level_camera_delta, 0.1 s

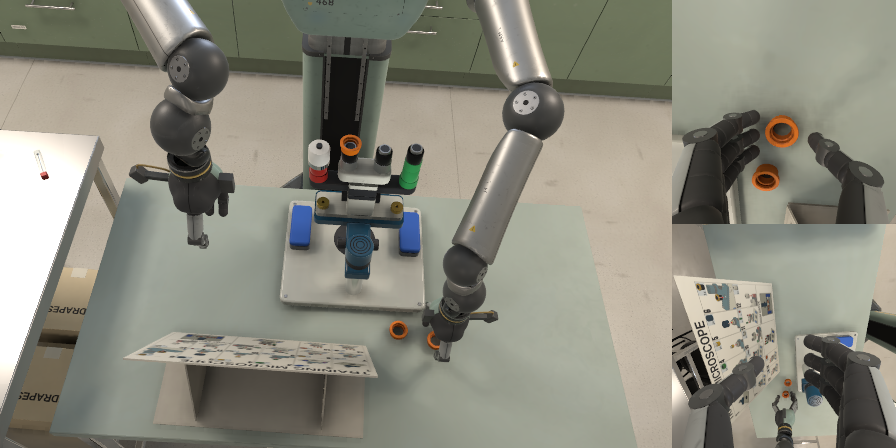R -176 794 504, -1 100 -1, 4 1 100, 45, tips 0 -32 145, 23 31 146, 0 31 146, -23 31 147. L 276 1150 453, -1 100 1, -4 1 -100, 55, tips 0 37 145, 23 -36 147, 0 -36 147, -23 -36 147. Base. Camera 1182, 4 84 54, 100 -5 0

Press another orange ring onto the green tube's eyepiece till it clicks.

R500500500500500500501t500500500i500499500m500501500r500500500 L500510501500500500501i500500500m500501500r500500500 B500500500
